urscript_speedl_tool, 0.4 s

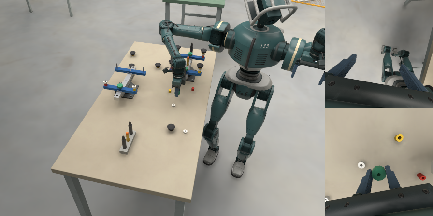R 96 1002 1248, 0 100 -1, 27 1 96, 33. L 678 722 1010, 0 100 0, -87 0 49, 110. Base. Camera 1065, 0 67 74, 100 -1 0

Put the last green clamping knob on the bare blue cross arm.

speedl(in_tool([0.190, 0.053, -0.103, 0.00, 0.01, 0.01]), a=5) # right
rq_move(255) # right
speedl(in_tool([0.000, 0.000, 0.000, 0.00, 0.00, 0.00]), a=5) # left
rq_move(0) # left
set_base([0.000, 0.000, 0.000])
